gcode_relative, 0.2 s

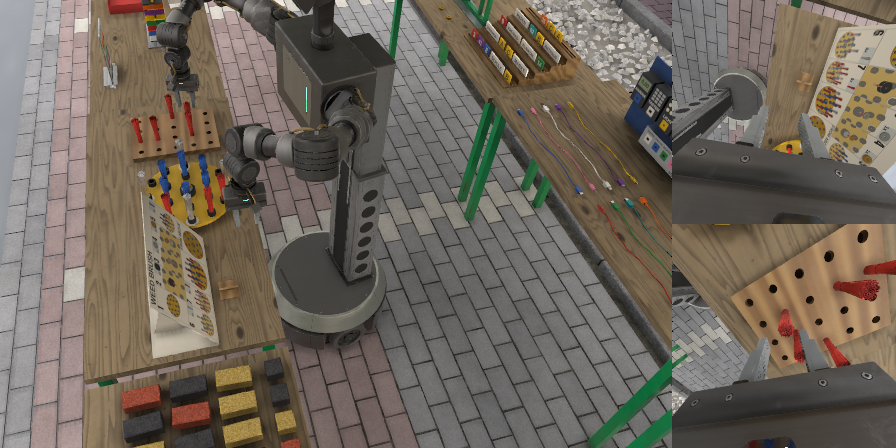R 395 -450 977, 0 0 -100, 91 -42 0, 42. L 419 319 1124, 0 0 -100, 98 -19 0, 42. Base. Camera 703 1362 2343, -31 -58 -75, -90 43 4

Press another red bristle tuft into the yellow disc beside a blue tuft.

T1 G91 G1 X-0.1 Y-3.2 Z-11.2
